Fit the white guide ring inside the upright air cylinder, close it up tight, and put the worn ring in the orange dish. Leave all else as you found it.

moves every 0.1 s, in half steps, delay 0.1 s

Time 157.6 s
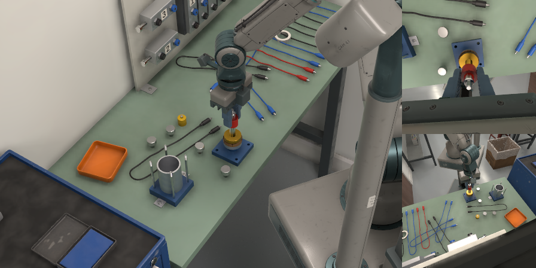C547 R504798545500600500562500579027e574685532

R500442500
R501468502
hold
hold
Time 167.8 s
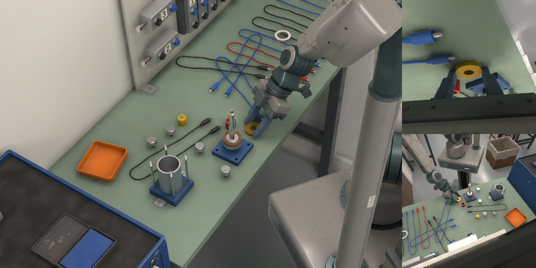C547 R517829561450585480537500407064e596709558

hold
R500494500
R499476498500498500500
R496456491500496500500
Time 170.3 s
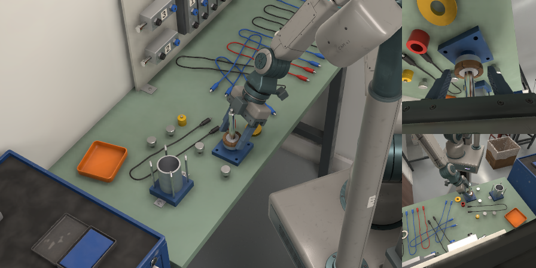C547 R503819544455585472553500415056e583700551

hold
hold
R500494500
R500482500500500500496
R500462500
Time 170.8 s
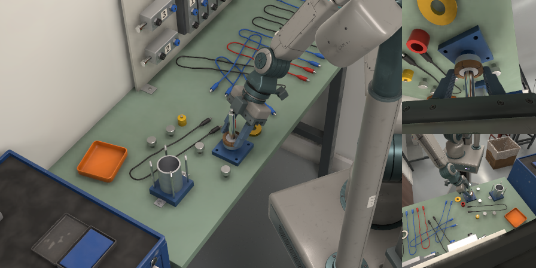C547 R503818544455585472553500415049e583699550

R500440500e520464462
R500416500
R500394500
R500388500
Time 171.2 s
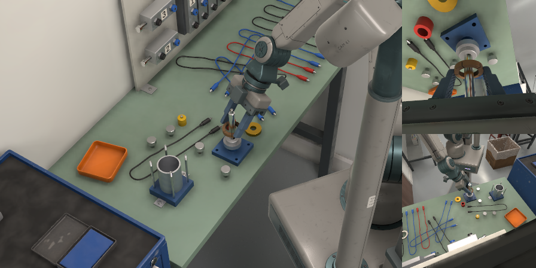C547 R503804544455585473552500415049e587689539

R500396500
R493424499
R479454499e498488477
R454482495498502501500e479504508
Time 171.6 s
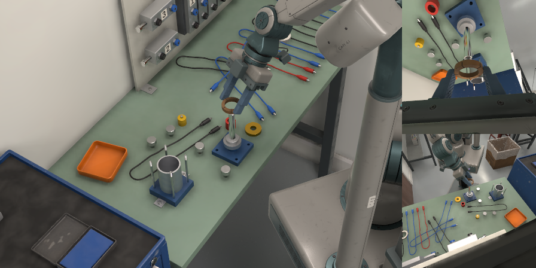C547 R502786543455585473552500415049e589681527

R424500494e456514528
R396512490500506500500e429520538
R379520489500506500500e414528539
R373524489500508500500e403532533
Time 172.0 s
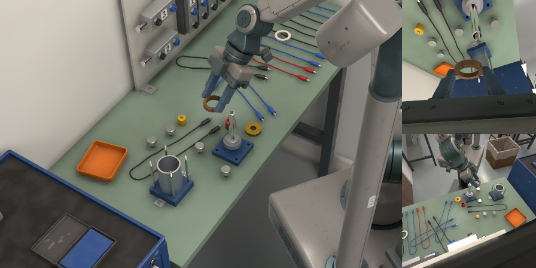C547 R486786542454585473550500414049e576685533

R373528489502508499500e399536526
R373532489503508501500
R373534489501508502500
R373538489501508502500
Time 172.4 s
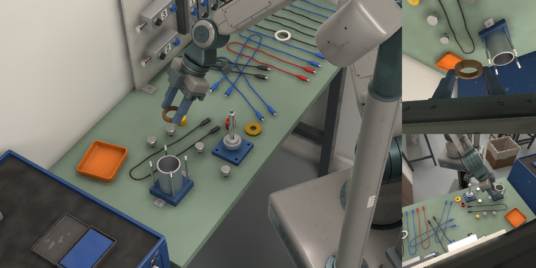C547 R460792539453585475546500411049e555693537

R376542490500508500500
R378548489503508501500
R383554491503508501500
R394560491501508502500
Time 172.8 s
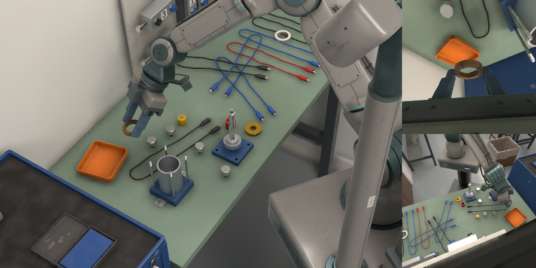C547 R435801536452585478542500409049e533705536

R411568494500508500500
R437568499e442566499
R467562500501504502500e463552506
R489544501e484532508
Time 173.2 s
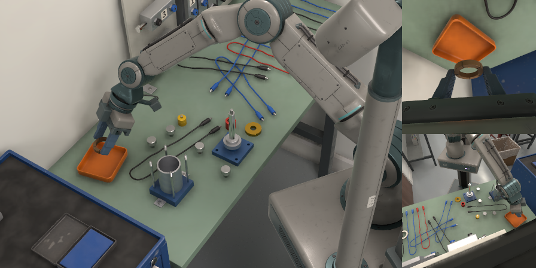C547 R419814535452585480538500408049e520718535

R498520501e494514505
hold
hold
hold
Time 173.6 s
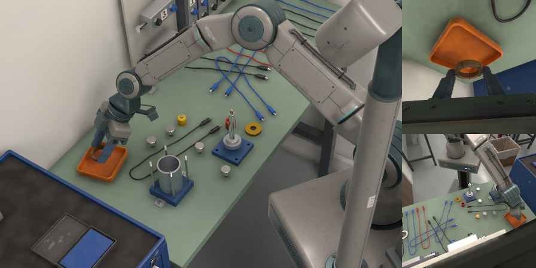C547 R418818535451585480537500407049e519720535

R499520503
R499538503
R499546503
R499538503
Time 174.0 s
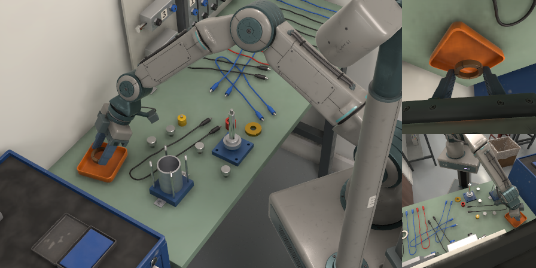C547 R418823535451585480537500407049e518724536

R499528503
R499520503
R501510502
hold
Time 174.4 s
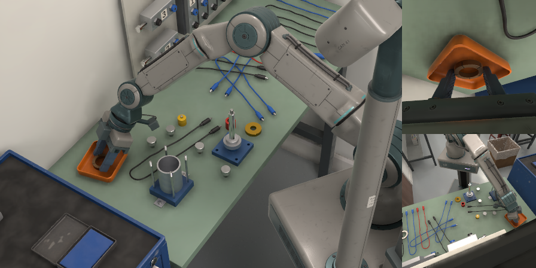C547 R417828536450584480537500407049e517727537

hold
R500500500
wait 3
R500500500500500500515
hold
hold
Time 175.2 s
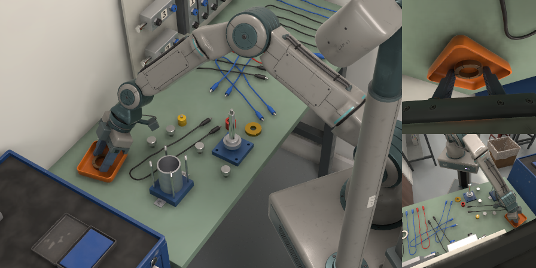C547 R417828536450584480537500407064e517727537

hold
hold
R503482501
R503458501
R511438508500502500500
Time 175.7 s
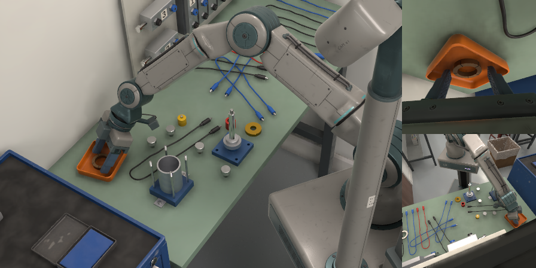C547 R417824536450584480537500407064e518724537

R520438519500504500500
R538440537500506500500
R554444552500508500500
R572448568500508500500
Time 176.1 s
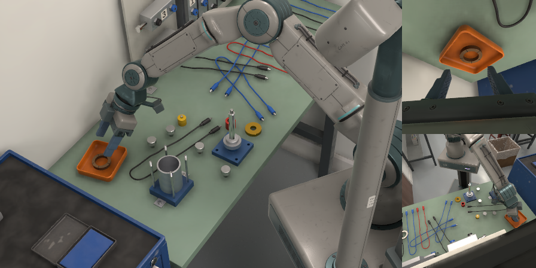C547 R424812542450585482534500406064e526714537

R583454578499508498500
R592462587499510498500
R594468590500510500500e583470534
R594472590500510500500e583478534
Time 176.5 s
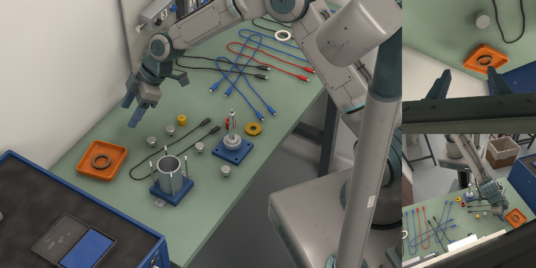C547 R440805557449585485528500404064e537707541

R597476591500510500500
R597482591500510500500
R597486591500512500500
R597488591500512500500
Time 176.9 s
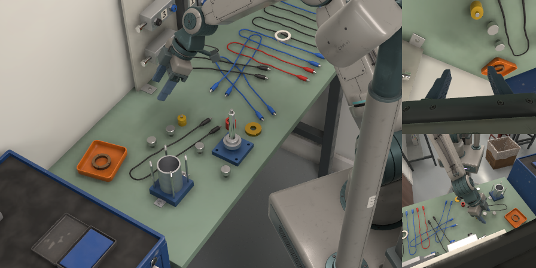C547 R461800578448585490520500402064e557703548

R597488591500510500500
R597492591500510500500
R597496593499512498500e561510522
R597498593499512498500
